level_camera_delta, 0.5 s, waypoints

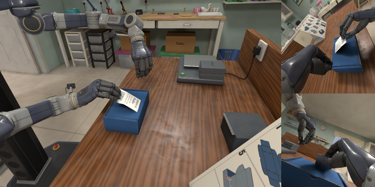R -104 332 523, 89 42 19, 44 -90 -9, 0, tips 15 42 124, 20 53 124, 4 54 125, -13 52 121, -27 52 109. L -21 311 635, 3 98 -17, -20 17 97, 0, tips 13 -40 124, 20 -48 125, 4 -50 125, -13 -51 122, -26 -52 107. Base. Camera 448, -2 54 84, 100 4 0

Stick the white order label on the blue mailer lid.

R489530503499500496500t501507498i500495498m500498499r500500500l499499500 L500500500500499500501t501495498i500504498m499501499r500500500l500498501
